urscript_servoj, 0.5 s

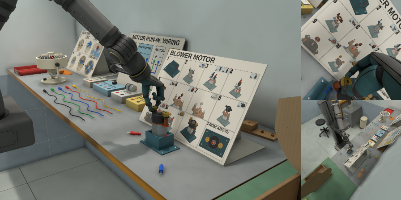R joints 23 29 -6 107 65 20 -84, 516 -180 122, 1 -1 -100, 100 -2 1, 7, tips 8 25 105, 15 52 105, 5 38 58. Torso joints 572. Base. Camera 18 -863 411, 55 78 -30, 81 -58 -1
servoj([0.4030, 0.4989, -0.1079, 1.8724, 1.1280, 0.3524, -1.4664])
rq_move(234)
set_thumb([0.008, 0.025, 0.105])
set_index([0.015, 0.052, 0.105])
set_middle([0.005, 0.038, 0.058])
set_torso([0.572])
set_base([0.000, 0.000, 0.0000])

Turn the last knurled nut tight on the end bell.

servoj([0.4021, 0.4982, -0.1084, 1.8730, 1.1276, 0.3513, -1.4646])
rq_move(210)
set_thumb([0.015, 0.021, 0.105])
set_index([0.012, 0.057, 0.105])
set_middle([0.005, 0.038, 0.057])
